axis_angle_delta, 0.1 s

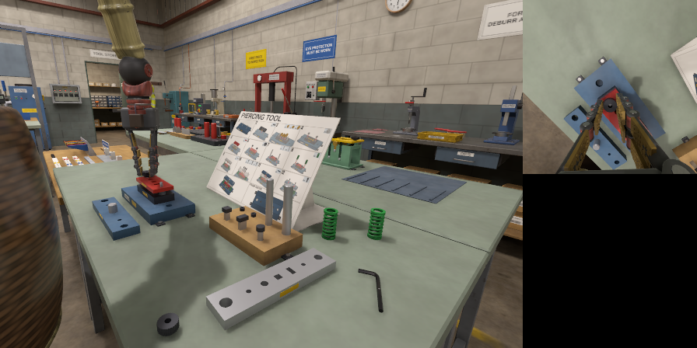R 510 190 977, 1 0 -100, 63 -78 1, 26. Base. Camera 58 -518 1178, 81 53 -26, 55 -83 2

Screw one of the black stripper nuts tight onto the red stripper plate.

position: 0.0 0.0 0.0; rotation: -0.46 0.50 0.73 0.1; gripper: 4.1
